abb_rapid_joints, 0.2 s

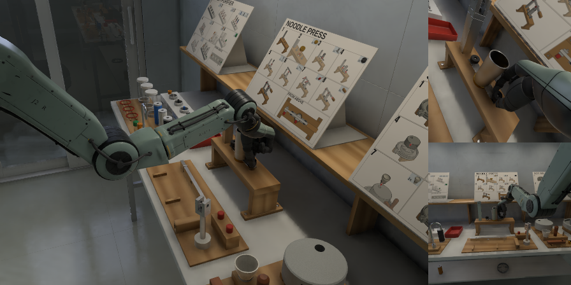R joints -9 31 73 14 -70 -23, 751 177 143, 0 0 -100, 85 53 1, 4, tips 8 39 149, 31 72 150, 8 53 84, -14 50 75. Torso joints 745. Camera 280 -692 746, 32 81 -49, 94 -35 2
MoveAbsJ [-9.4,31.3,73.1,14.3,-69.9,-23.2], vmax, fine, tool0;
g_MoveTo 4.1;
Set_thumb [8.2,39.3,148.9];
Set_index [31.1,71.6,150.2];
Set_middle [8.5,53.4,83.6];
Set_ring [-14.1,49.9,74.6];
Set_torso [745.1];

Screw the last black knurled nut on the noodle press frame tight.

MoveAbsJ [-9.4,31.2,73.3,14.2,-69.9,-23.1], vmax, fine, tool0;
g_MoveTo 0.0;
Set_thumb [20.2,47.3,145.9];
Set_index [24.1,63.6,147.2];
Set_middle [8.5,53.4,83.7];
Set_ring [-14.1,49.8,73.8];
